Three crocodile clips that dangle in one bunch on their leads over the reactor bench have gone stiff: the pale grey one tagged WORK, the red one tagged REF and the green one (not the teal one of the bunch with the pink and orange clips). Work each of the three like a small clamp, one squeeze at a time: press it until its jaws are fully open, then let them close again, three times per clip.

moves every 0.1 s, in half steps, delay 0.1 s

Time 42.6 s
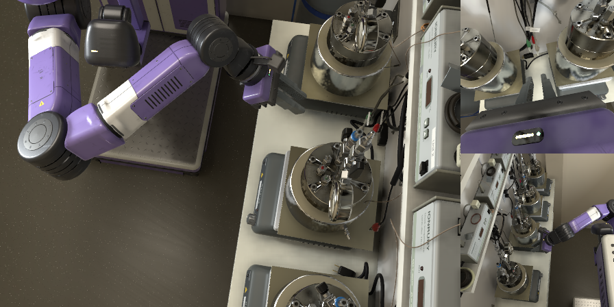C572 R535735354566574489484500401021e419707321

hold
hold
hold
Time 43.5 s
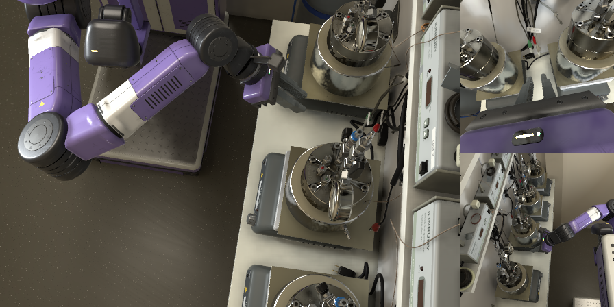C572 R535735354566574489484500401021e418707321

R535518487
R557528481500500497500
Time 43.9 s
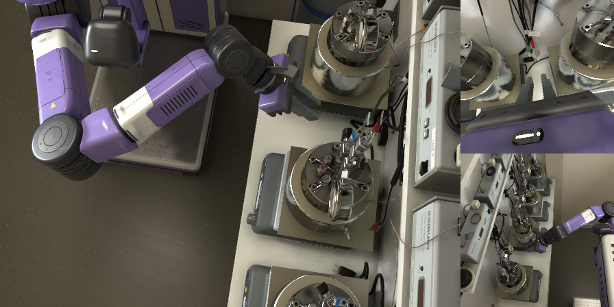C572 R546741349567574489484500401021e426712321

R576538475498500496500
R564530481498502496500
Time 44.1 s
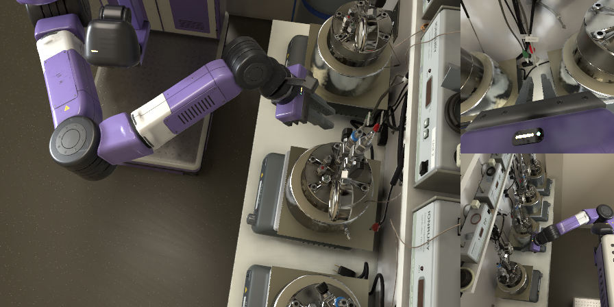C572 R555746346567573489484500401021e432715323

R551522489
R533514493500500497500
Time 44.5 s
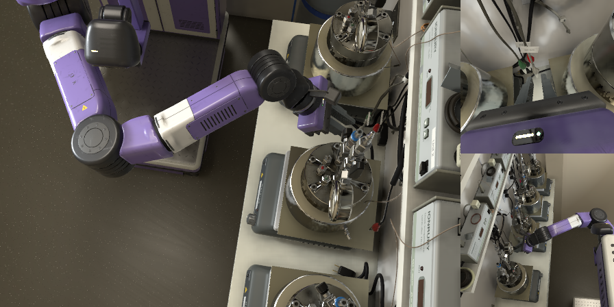C572 R563750344568572489484500401021e438718325

R500498503
R499496502
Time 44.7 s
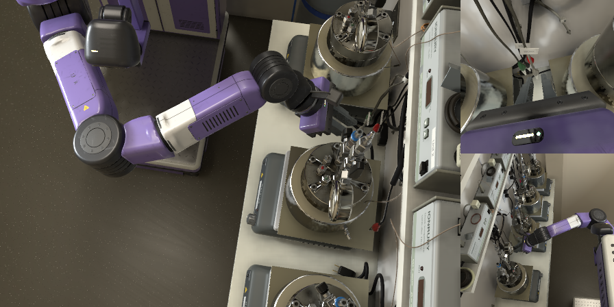C572 R564750344568572489484500401021e438718325

R499496502
hold
hold
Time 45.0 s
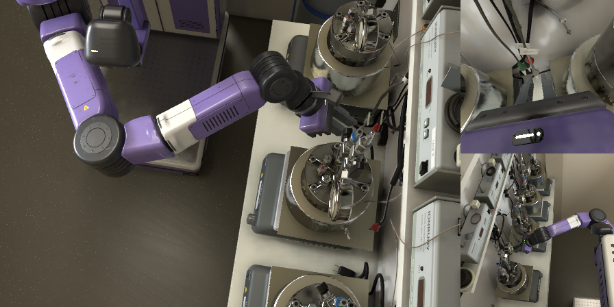C572 R564750344568572489484500401021e438718325

R504498501
R512500501500500497500
R513502500
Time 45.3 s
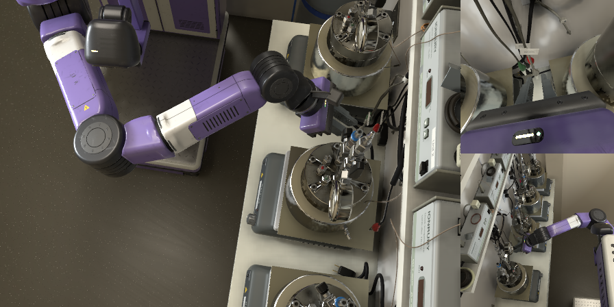C572 R565750344568572489484500401021e439719325

R508500499
hold
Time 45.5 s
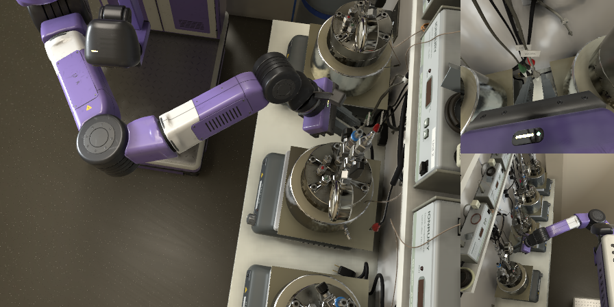C572 R566751344569571489484500401021e440719325

hold
hold
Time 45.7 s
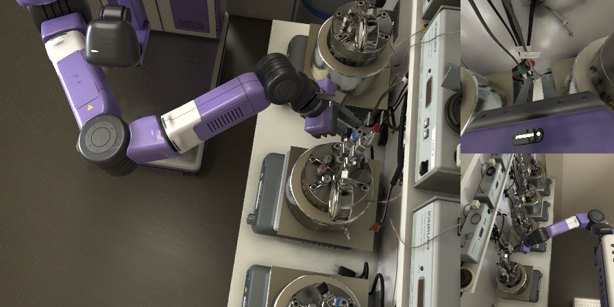C572 R567751344569571489484500401021e440719325

hold
hold
R499496502500500500479
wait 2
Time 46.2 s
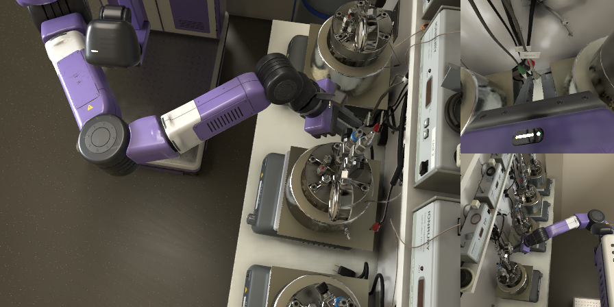C572 R567751344569572489484500401013e440719325

hold
hold
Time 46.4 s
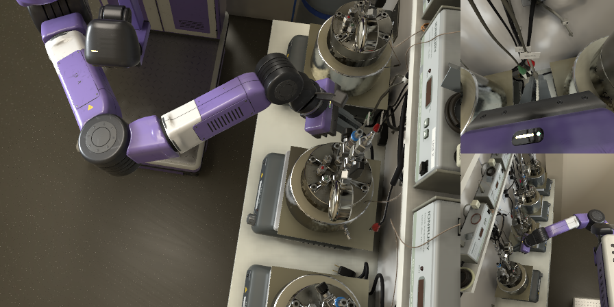C572 R567751344569572489484500401008e440719325

hold
R497496500500500500510
R497496500500500500509
hold
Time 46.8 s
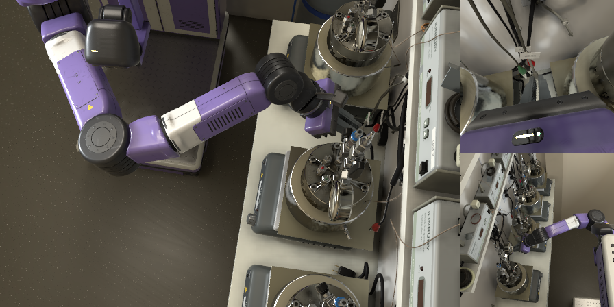C572 R567751344569572489484500401018e440719325

hold
hold
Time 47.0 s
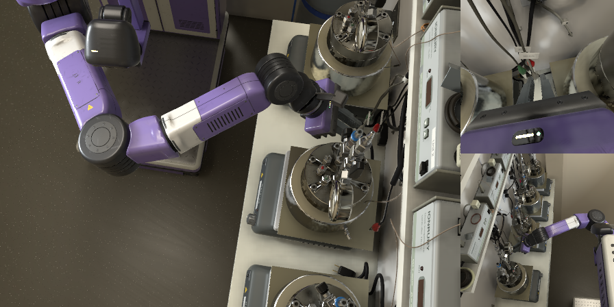C572 R567751344569572489484500401017e440719325

hold
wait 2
R498498503500500500483
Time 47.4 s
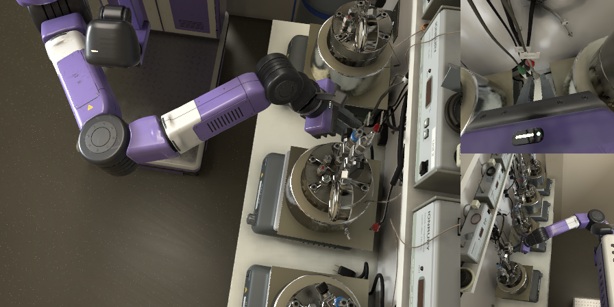C572 R567751344569572489484500401017e440719325

hold
hold
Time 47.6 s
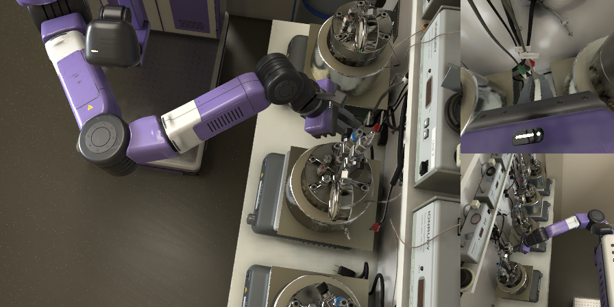C572 R567751344569572489484500401008e440719325

hold
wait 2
R497496500500500500510
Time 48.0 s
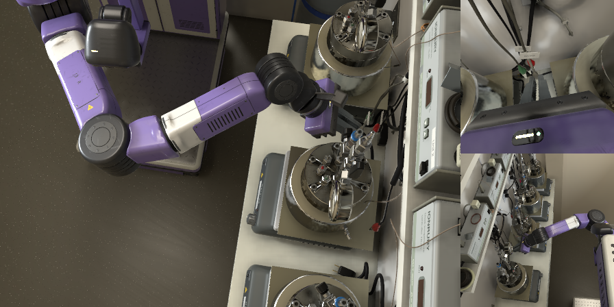C572 R567751344569572489484500401008e440719325

R497496500500500500509
hold
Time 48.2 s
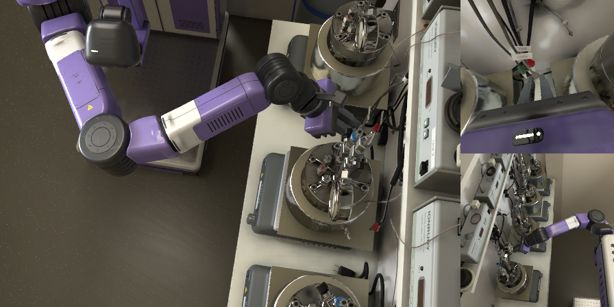C572 R567751344569572489484500401018e440719325

R499496502
hold
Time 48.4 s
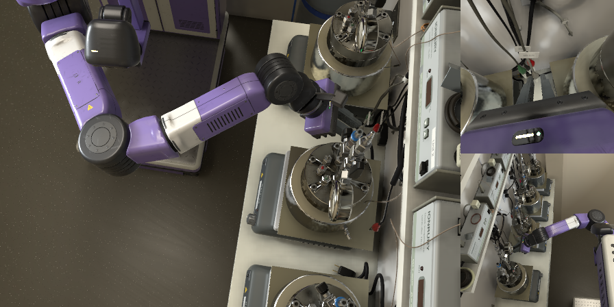C572 R567751344569572489484500401018e440719325

hold
hold
hold
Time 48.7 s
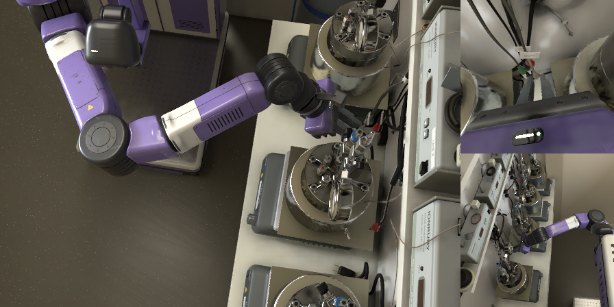C572 R567751344569572489484500401017e440719325

hold
R499496502498500499483
hold
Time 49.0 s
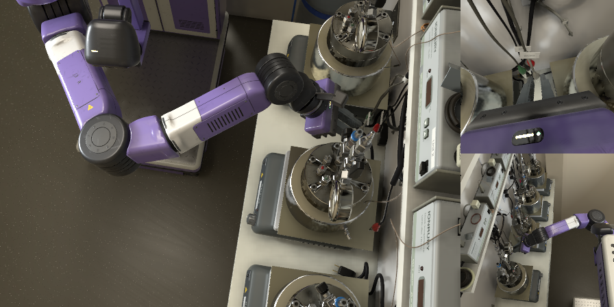C572 R567751344569572489484500401009e440719325

hold
hold
hold
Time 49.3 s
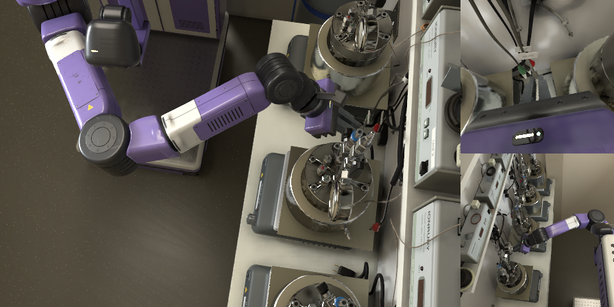C572 R567751344569571488484500401008e440719325

hold
R497496500500500500510
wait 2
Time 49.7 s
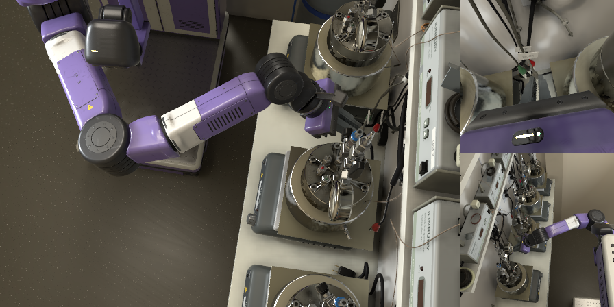C572 R567751344569571488484500401018e440719325

hold
R492496504
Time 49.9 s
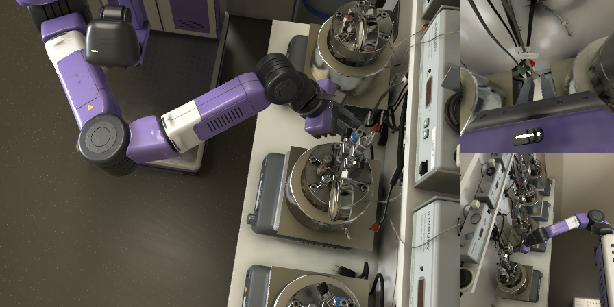C572 R567751344569571488484500401018e440719325

R482494507
R482492514
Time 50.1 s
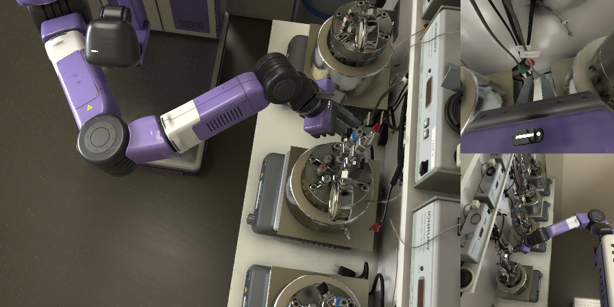C572 R565751344569571488484500401018e439719325

R490494527
R499494537
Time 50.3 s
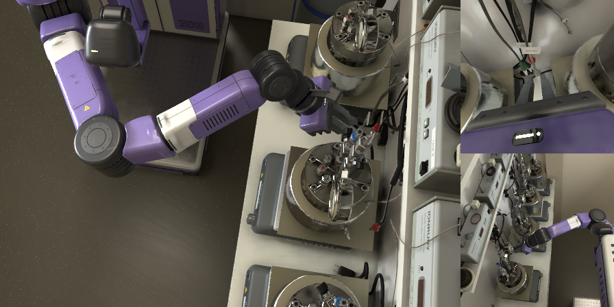C572 R564750347569571488484500401018e439718325

R507494538
R515496526
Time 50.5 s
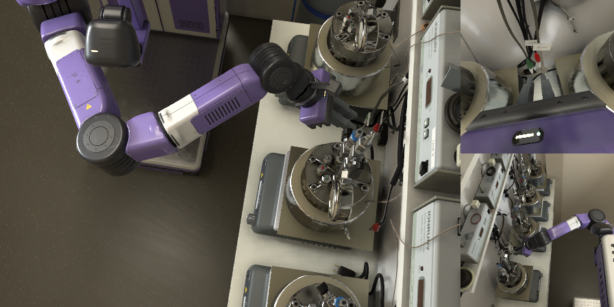C572 R565750351569571488484500401018e441718326

R524498508
R521496488
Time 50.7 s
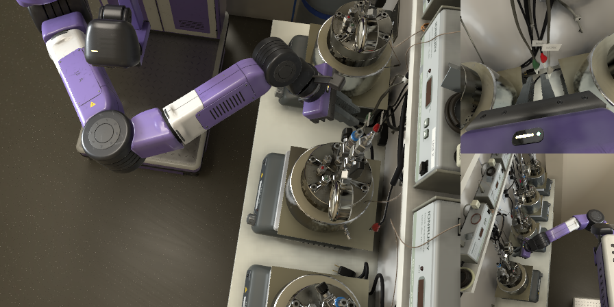C572 R568750352569572488484500401018e444717327

R508496473
R497496465
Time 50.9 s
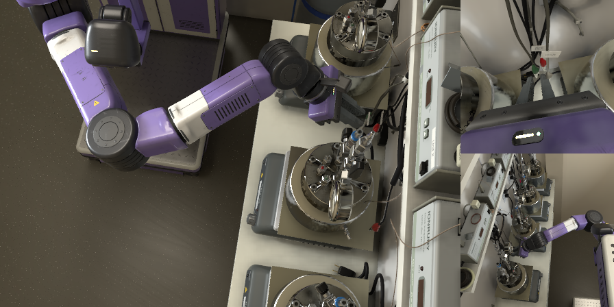C572 R569750349569572488483500401018e444718327

R493494462
R500492473
